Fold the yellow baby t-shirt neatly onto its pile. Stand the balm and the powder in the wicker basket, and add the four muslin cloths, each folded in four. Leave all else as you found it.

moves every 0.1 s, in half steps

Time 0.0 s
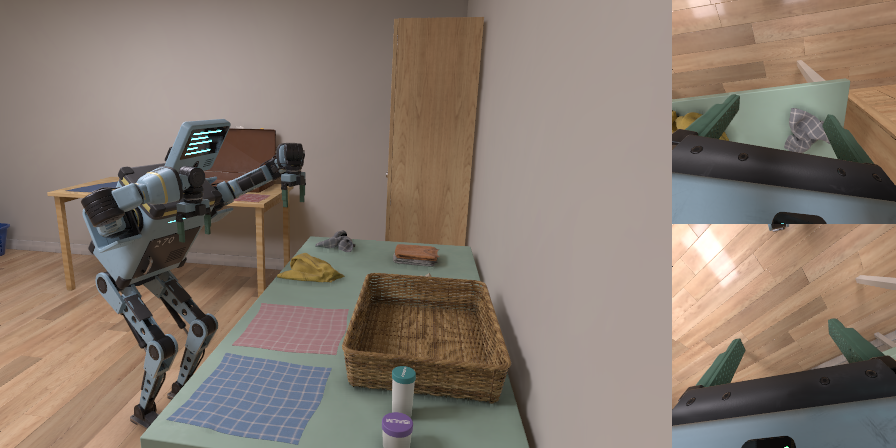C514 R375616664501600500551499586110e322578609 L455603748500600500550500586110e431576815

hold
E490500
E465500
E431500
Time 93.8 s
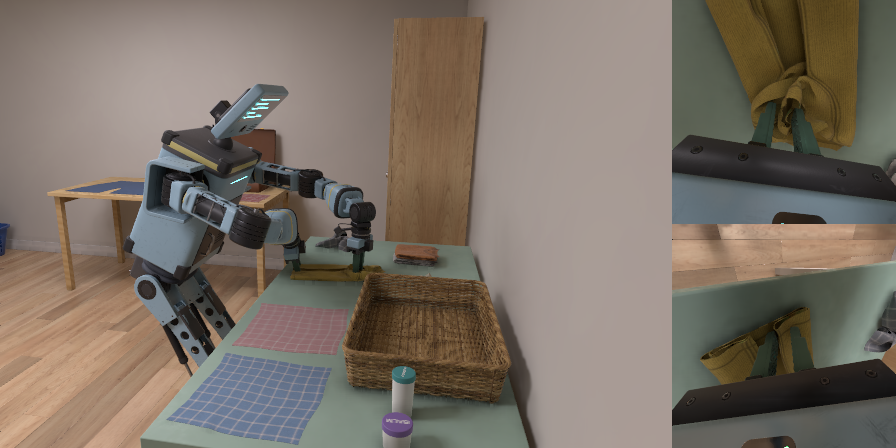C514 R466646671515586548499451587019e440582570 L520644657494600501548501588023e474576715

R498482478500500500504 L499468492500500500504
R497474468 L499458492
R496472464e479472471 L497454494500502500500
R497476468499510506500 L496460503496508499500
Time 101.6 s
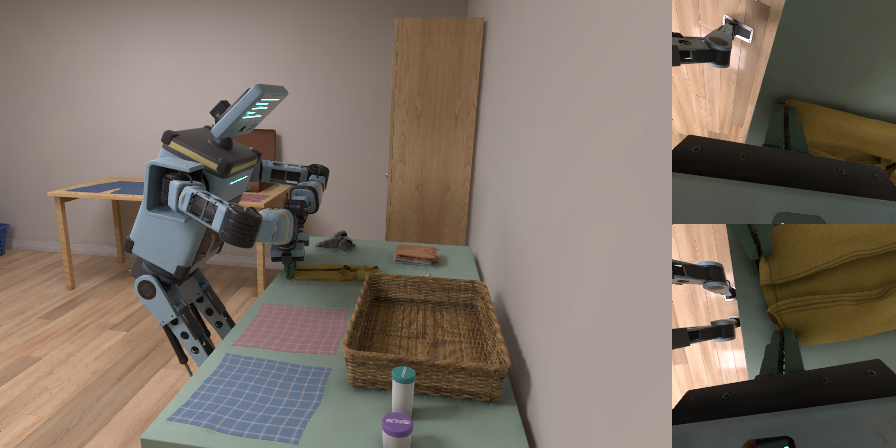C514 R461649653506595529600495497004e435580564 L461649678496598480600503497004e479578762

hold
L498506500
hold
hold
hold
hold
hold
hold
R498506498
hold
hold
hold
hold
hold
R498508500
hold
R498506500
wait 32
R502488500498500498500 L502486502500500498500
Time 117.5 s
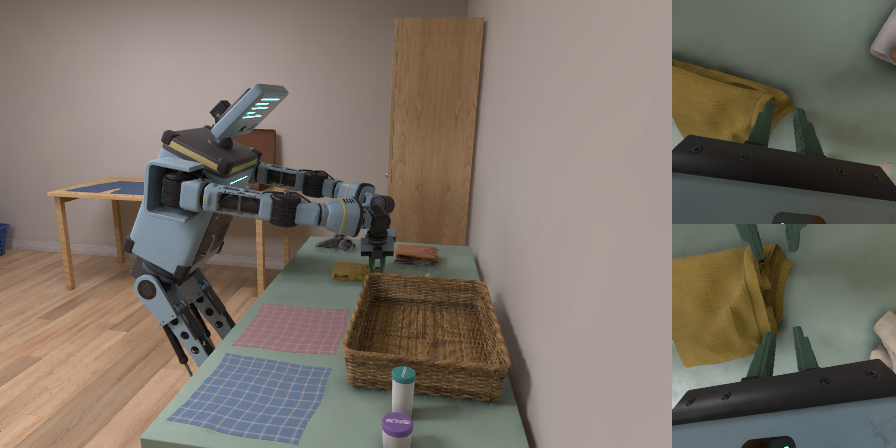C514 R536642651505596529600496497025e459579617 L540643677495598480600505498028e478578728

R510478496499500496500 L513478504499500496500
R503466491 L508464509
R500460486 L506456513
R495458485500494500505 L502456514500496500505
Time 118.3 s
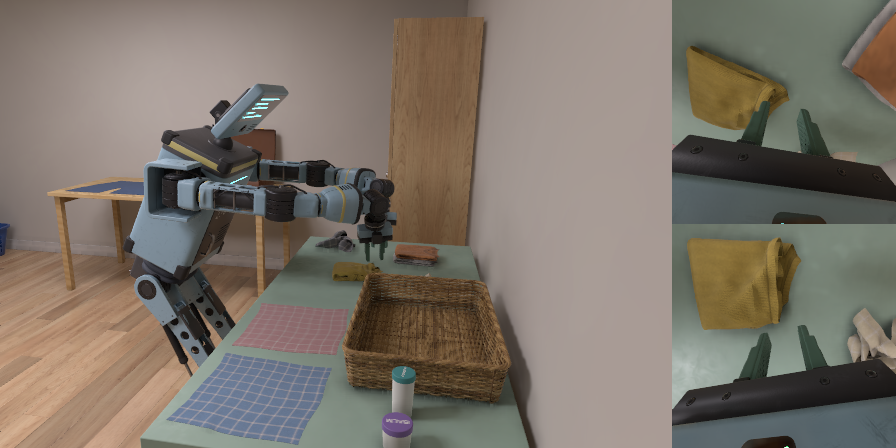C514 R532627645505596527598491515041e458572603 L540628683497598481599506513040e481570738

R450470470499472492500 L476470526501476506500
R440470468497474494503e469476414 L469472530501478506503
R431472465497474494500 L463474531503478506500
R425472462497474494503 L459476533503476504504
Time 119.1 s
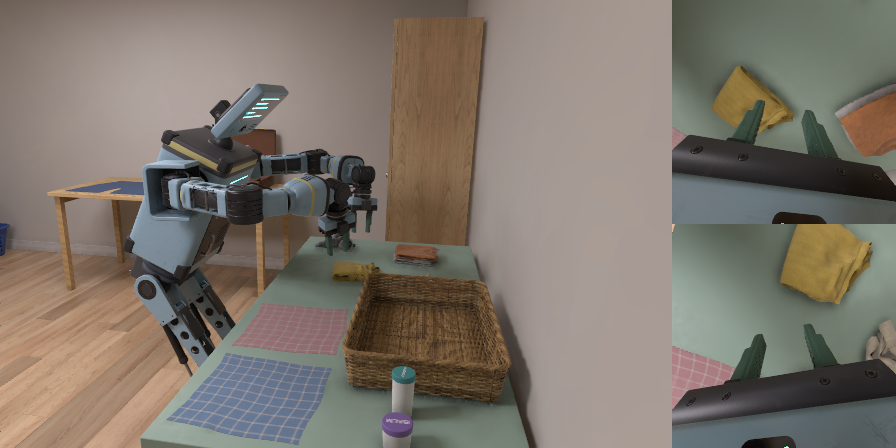C514 R500616628506597525584481552051e438565566 L522618697498598483588510546050e478561766

R460492482 L478496516
R491498497500496502500 L496500503
R502502500
R502502500
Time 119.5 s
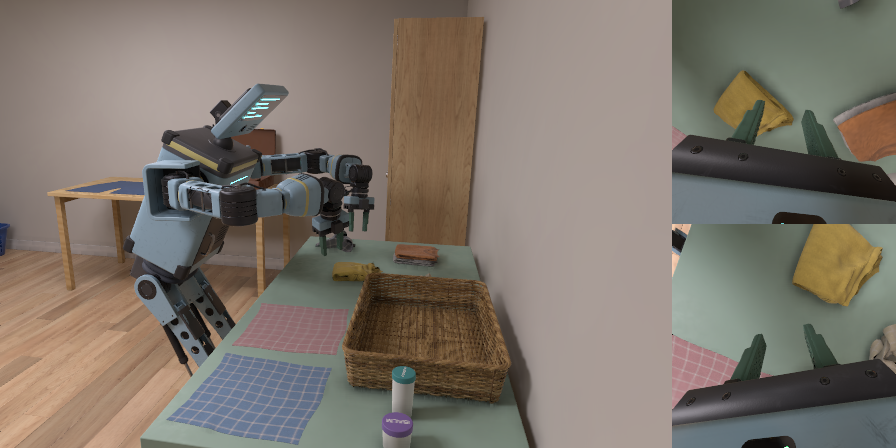C514 R497615626505597525582482554051e435565562 L521618698497598483587511548050e478561770

hold
hold
R480492487499494496500 L477508473506512497500
R461484474499486492504 L452514447509526492503
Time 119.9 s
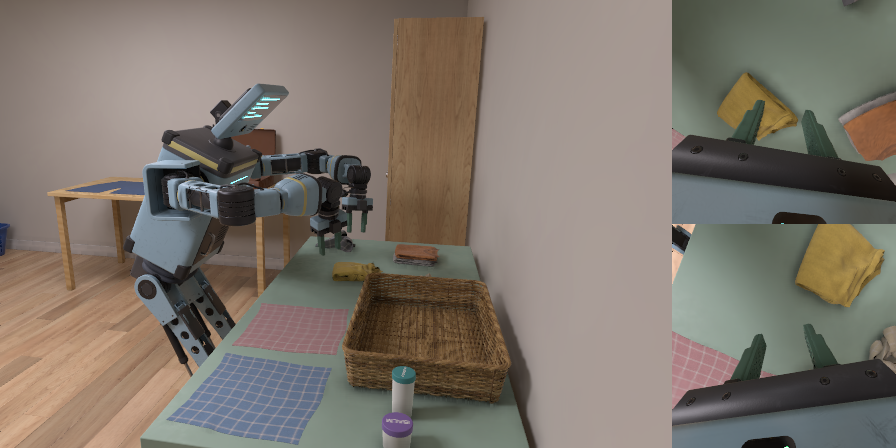C514 R494614625506597525580480557051e433564561 L518619694497599485590509543051e478561768

R452478466498484490500 L442518435509532490500
R452480468497482492500 L445518440509530490500e509494458
R459482473497482492500 L452522445509530490500
R461482476497484492504e459488473 L459524450508530490500
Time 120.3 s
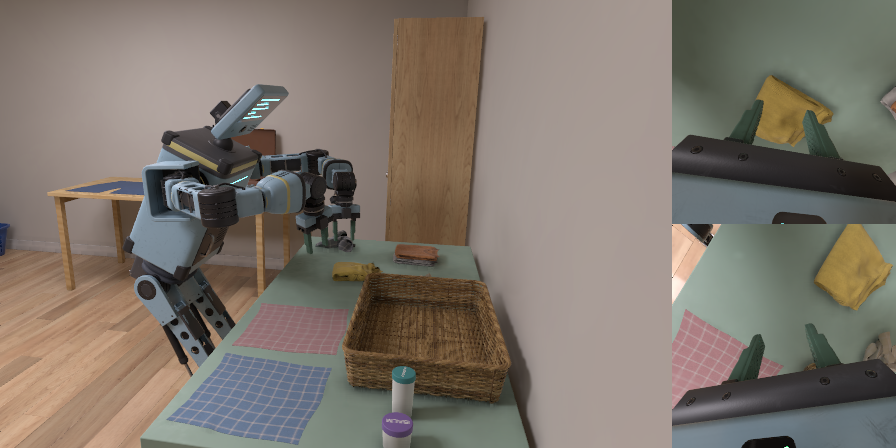C514 R485610618510597524570477567059e424564553 L507623682502600492598500521053e480561759

R464480478499484492500 L464524455509530490500
R466482477499482492500 L469526459509530490503
R470482479497482492500 L475528464509530490500
R473482482497484492500 L482530469509528490500
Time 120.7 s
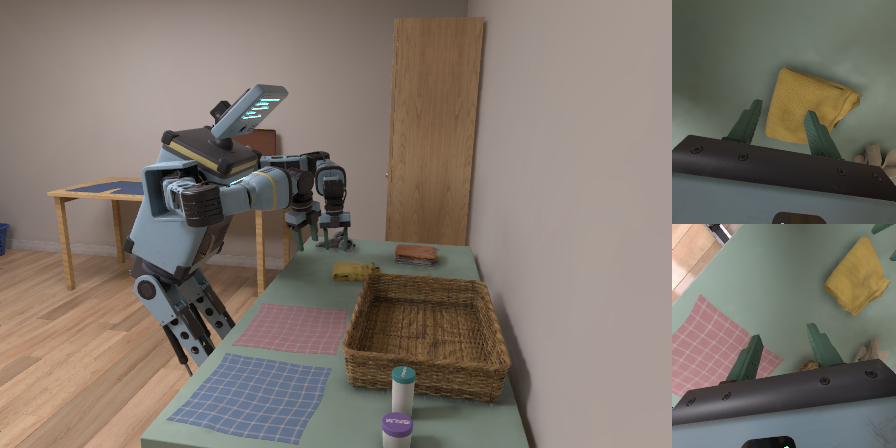C514 R478606613513596523560474576059e415562548 L501629673508600497600492499056e481562750

R473482484497484492500 L487534474505518495500
R475482484497484492500 L490538475
R477482486497486492500 L492540477
R480482487497486492500 L495542481e500518474
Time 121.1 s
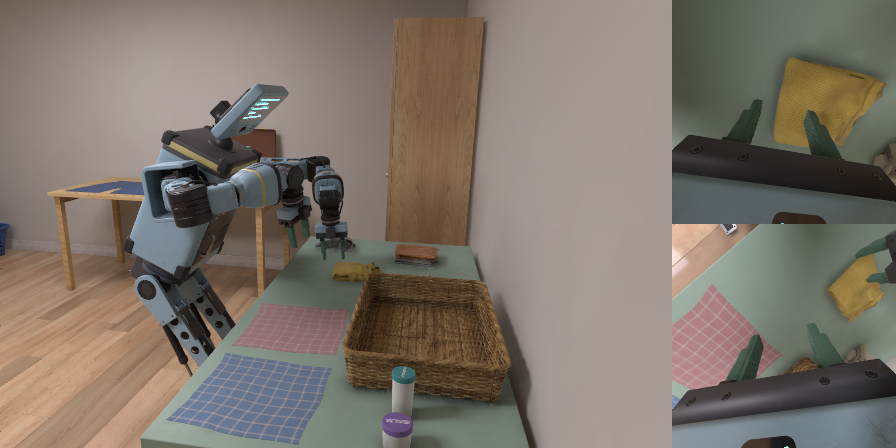C514 R472602610516596523549472583059e409561545 L499637668509600499599491493056e481566743

R484486489497486492500 L495538485
R490490491497486492500 L496534490
R495496497 L497528496
L500522500
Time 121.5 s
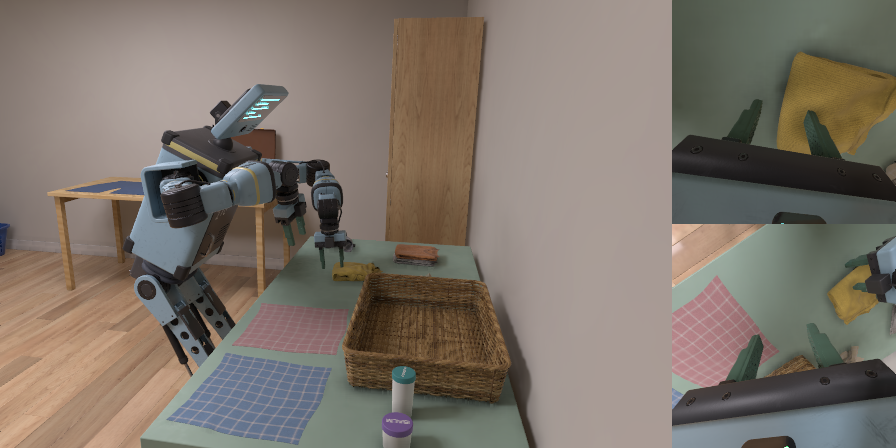C514 R470600609518596522541472587059e405561544 L498644666509600499599491493056e481570740

L502516500
L500514500
hold
hold
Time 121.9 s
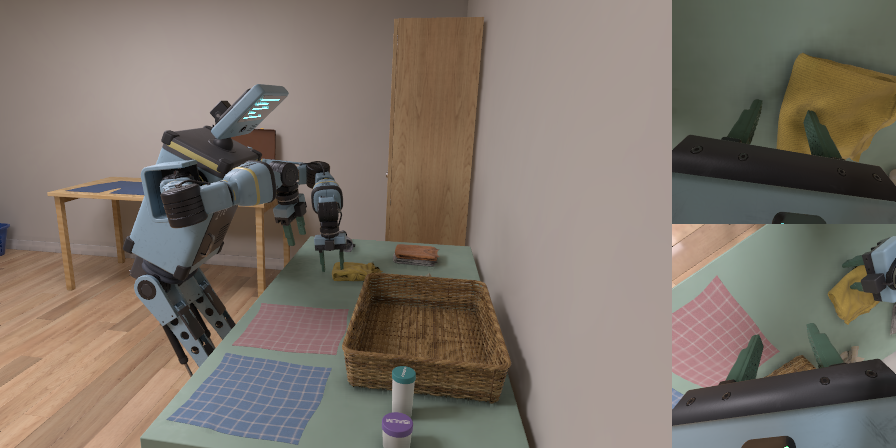C514 R470600609518596522542472587059e405561544 L498646666509600499599491493056e481571740

L500500500
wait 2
L500502500
L500506500
L500508500
L502506500
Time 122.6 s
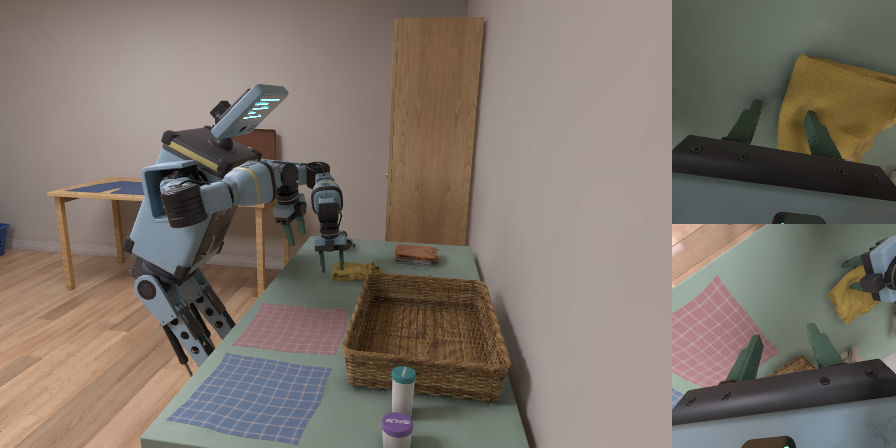C514 R471600609518596522542472587059e405561544 L498647666509600499599490493056e481572740

L502506500
L500506500
L500506500
L500506500500500500489
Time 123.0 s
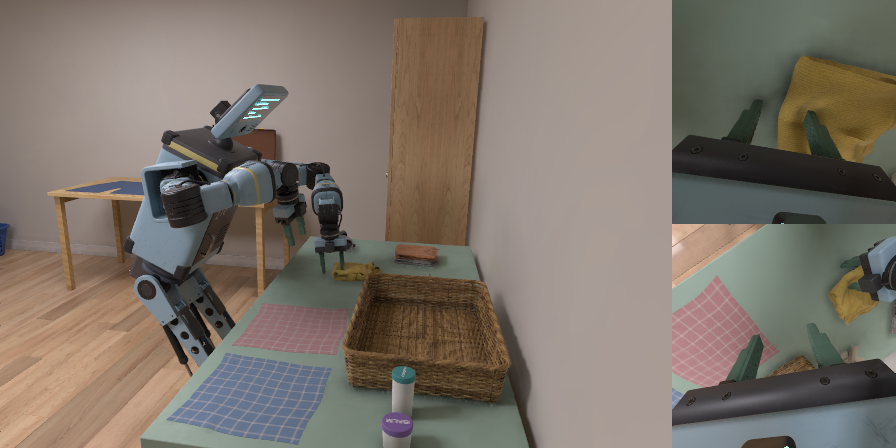C514 R470600609518596522542472587059e405561544 L499648666510600499599490493056e481573739

hold
hold
L500504500
L500504500500500500488
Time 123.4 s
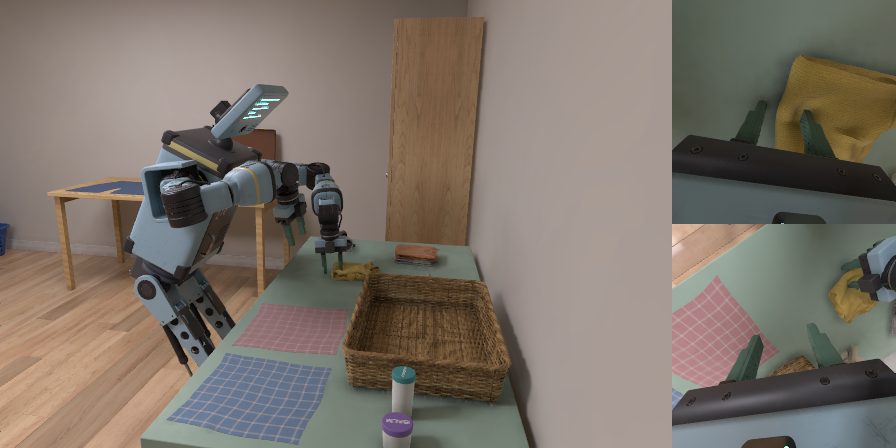C514 R471600609518596522542472587059e405561544 L499649666510599499599490493045e481573739

L498504500
L498504500500500502489
hold
L498506500500500502497
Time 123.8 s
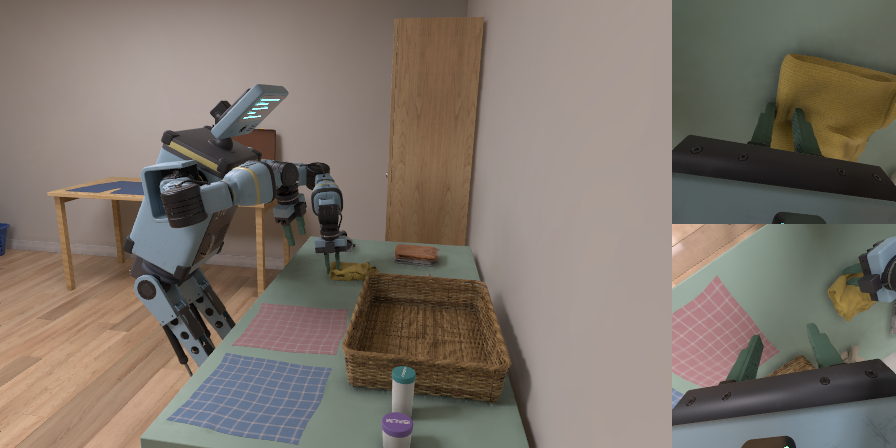C514 R470600609518596522542472587059e405561544 L499649666510599499599490493023e481573739

hold
L498506500500500500490
hold
hold
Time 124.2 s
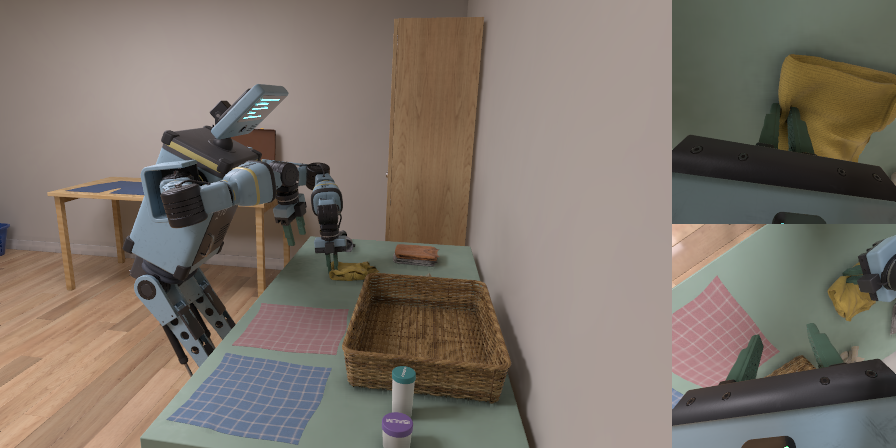C514 R470600609518596522542472587059e405561544 L499649666511599499599489493012e481573739

L500508500
L500508500500500502494
L498506500500500502494
hold
L500508502
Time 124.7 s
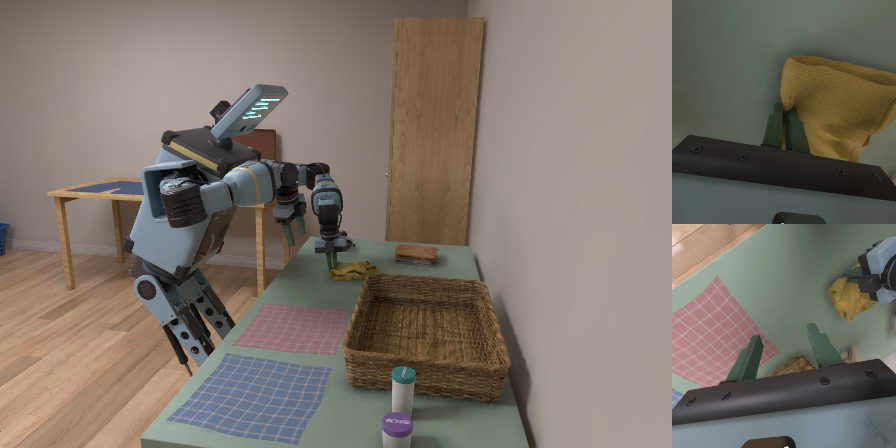C514 R470600609518596522542472587059e405561544 L499649666510599499599490493006e481573739

hold
L500506502500500500490
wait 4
L500508502
hold
L500506502
hold
hold
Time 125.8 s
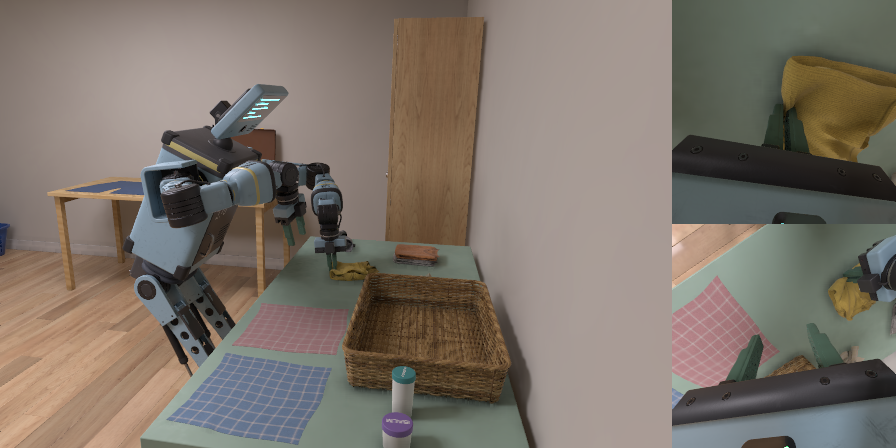C514 R470600609518596522542472587059e405561544 L499649666510599498599490493005e481573739

L504482499499500496500
L506464501498500490500
L510454500498500486500
L510452500498500486500
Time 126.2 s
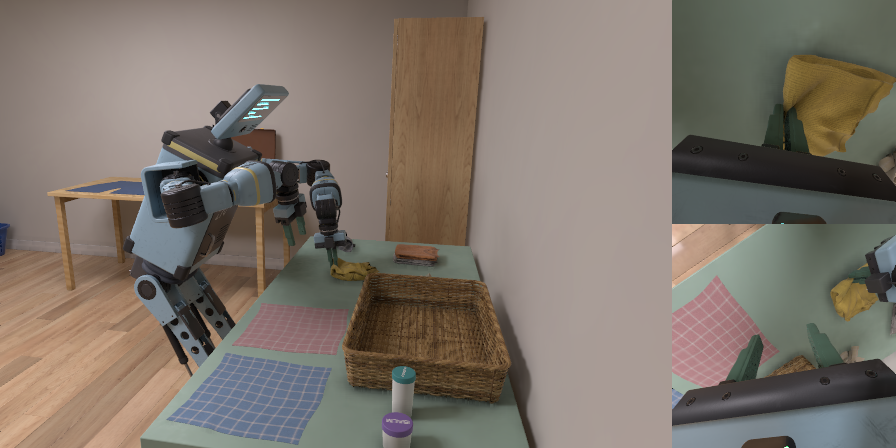C514 R471600609518596522542472587059e405561544 L500643666516599497598484494004e481569741

L514450498
R500500500 L516454497
L522454498e500474498
L524454500e498472502
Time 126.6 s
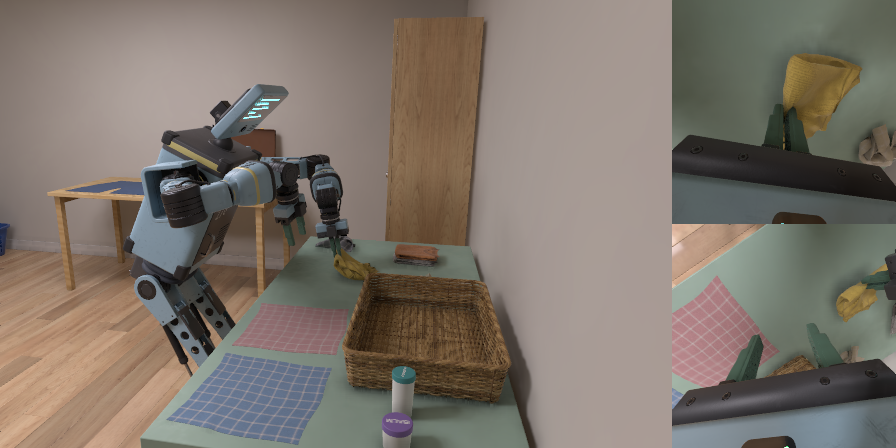C514 R471600609518596522542472586059e405561544 L503632666519598497598480494004e481564742

L528454497e498474498
L532456497
L532454497500500498500
L532452499
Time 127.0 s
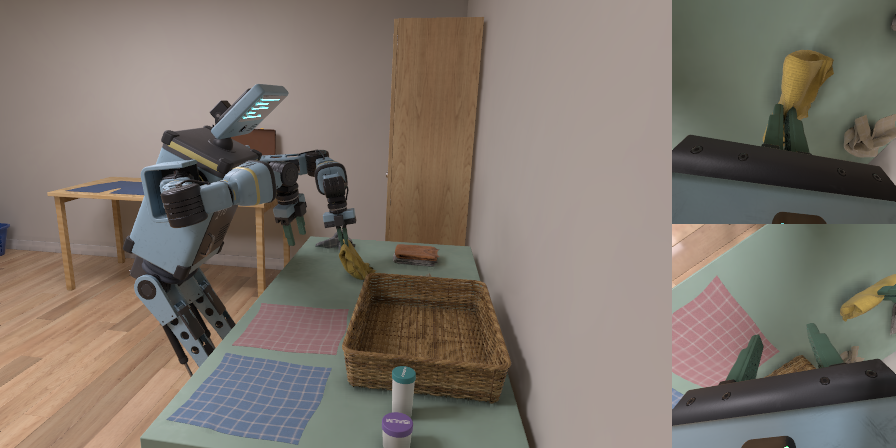C514 R471600609518596522542472587059e405561544 L510622665520598496598480494004e481559741

L533452501501496504500
L531450501501490508500
L531448501500486510500
L533446502500486510500
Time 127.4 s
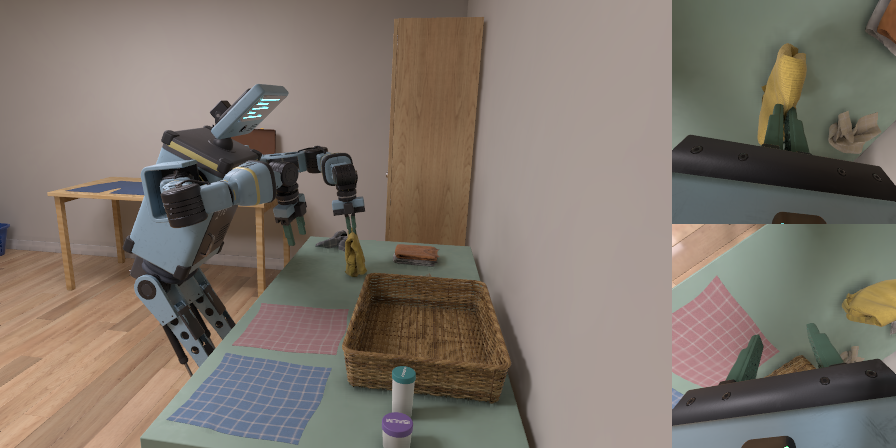C514 R471600609518596522542472587059e405561544 L516611665515599498599485500004e480555738

L535446504500488510500
L533448504502490510500
L520468501501492506500
L508488501
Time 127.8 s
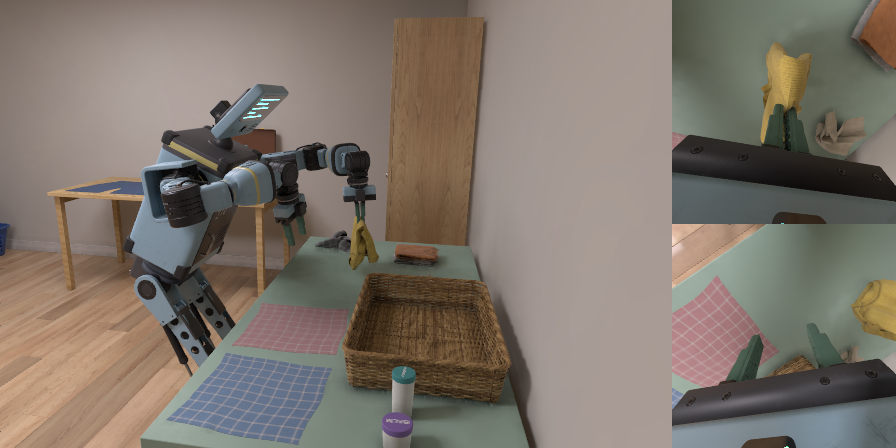C514 R471600609518596522542472587059e405561544 L522601666508600499599492507004e479552733

hold
hold
hold
hold
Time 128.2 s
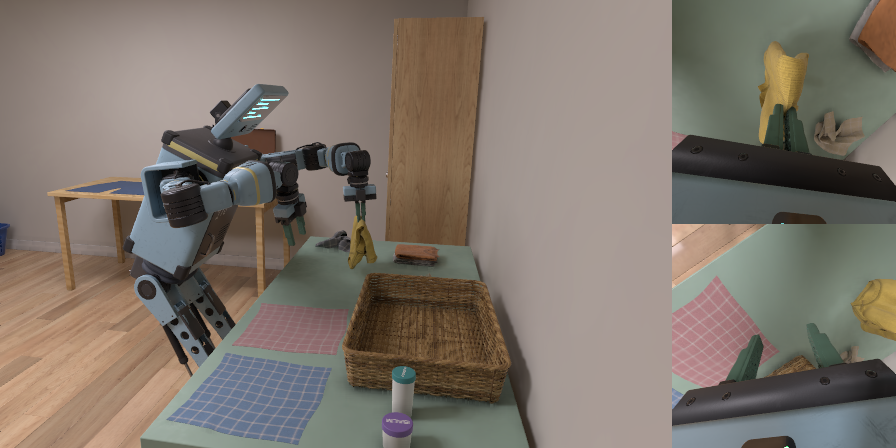C514 R471600609518596522542472587059e405561544 L523601666508600499599492508004e479552733

hold
hold
hold
hold
